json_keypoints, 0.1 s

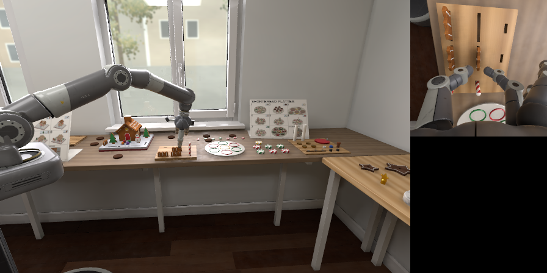R 778 21 74, -7 18 -98, 71 70 7, 22, tips 0 -24 176, 30 124 157, 0 22 178, -30 125 157. Base. Camera 15 -875 505, 70 64 -32, 67 -74 -1
{"arm": {"points": [787.4, 0.0, 192.1, 763.4, 6.3, 72.8, 793.5, 35.9, 75.8], "thumb": [0.0, -24.0, 176.0], "index": [30.3, 124.4, 156.7], "middle": [0.0, 21.7, 178.0], "ring": [-30.3, 124.7, 157.0]}, "base": [0.0, 0.0, 0.000]}

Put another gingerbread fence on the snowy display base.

{"arm": {"points": [787.2, 1.2, 191.8, 763.7, 7.4, 72.4, 793.7, 37.0, 75.5], "thumb": [0.0, -23.5, 175.8], "index": [30.3, 124.2, 156.8], "middle": [0.0, 21.4, 178.0], "ring": [-30.3, 124.4, 157.2]}}
